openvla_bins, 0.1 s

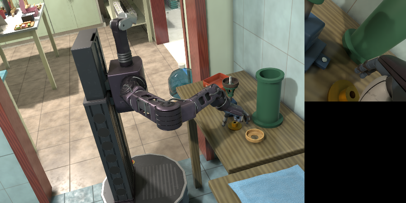R 359 92 1333, 15 84 53, 99 -16 -4, 81, tips 12 -10 103, 20 89 104, 5 90 106, -8 34 54, -18 33 49. Base. Camera 856, -15 -84 -53

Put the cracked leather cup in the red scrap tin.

127 124 126 128 128 128 255 128 128 128 128 128 128 128 128 128 128 128 129 128 128 128 128 128 128
